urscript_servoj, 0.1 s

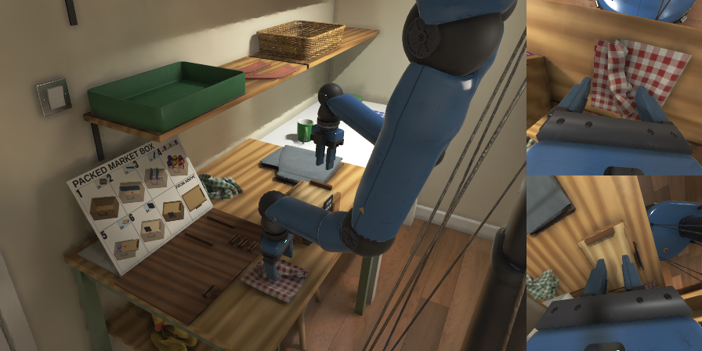R joints 16 4 105 0 -109 -90, 438 -319 206, 0 0 -100, -96 28 0, 30. L joints -26 7 69 11 -72 23, 420 5 35, 0 -19 -98, 1 98 -19, 80. Torso joints 837. Base. Camera 6 806 815, 44 -75 -48, -86 -51 0
servoj([0.2820, 0.0633, 1.8399, 0.0028, -1.9032, -1.5700]) # right
rq_move(175) # right
servoj([-0.4577, 0.1191, 1.2130, 0.1841, -1.2531, 0.3959]) # left
rq_move(37) # left
set_torso([0.837])
set_base([0.000, 0.000, 0.0000])

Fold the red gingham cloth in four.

servoj([-0.4549, 0.1177, 1.2238, 0.1828, -1.2607, 0.4081]) # left
set_base([0.000, 0.000, 0.0002])
